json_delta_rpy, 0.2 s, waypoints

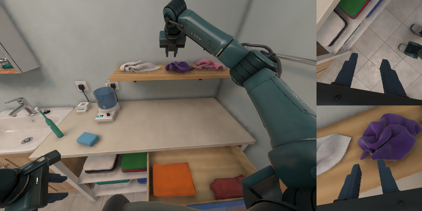R 667 -289 1312, 63 -28 -72, -40 -92 1, 30. L 329 225 1004, 23 -19 -95, -95 -25 -18, 40. Base. Head -19 36. Camera 112 -28 1415, 77 -26 -58, -32 -95 0

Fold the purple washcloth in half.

{"right": {"position": {"x": 12.0, "y": 16.8, "z": -4.2}, "rotation": {"roll": -0.4, "pitch": -1.4, "yaw": -5.5}}, "left": {"position": {"x": 0.0, "y": -0.1, "z": 0.0}}}
